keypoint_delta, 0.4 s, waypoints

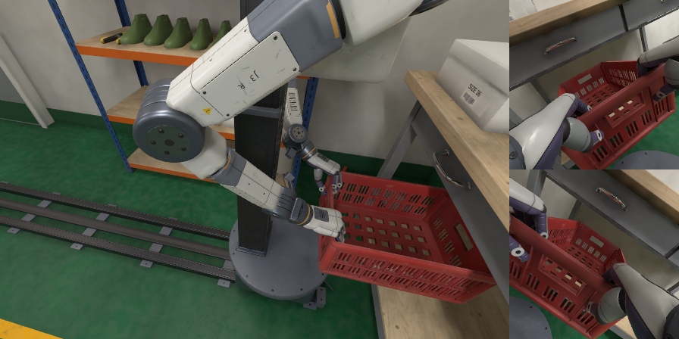R 236 584 376, 33 94 7, 94 -32 -12, 5, tips 15 31 124, 21 51 125, 4 51 124, -12 48 121, -28 62 109. L 268 576 525, 19 90 -38, -86 34 37, 5, tips 16 -33 125, 22 -54 126, 5 -51 125, -12 -47 121, -26 -54 108. Base. Camera 1174, 2 67 74, 100 -3 0

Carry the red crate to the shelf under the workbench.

R495605501517495496507497497t499540481i498480490m500498499r502492496l500499500 L498604501509496495501498499t502461480i497525488m500501500r500503498l497501500 B500500500
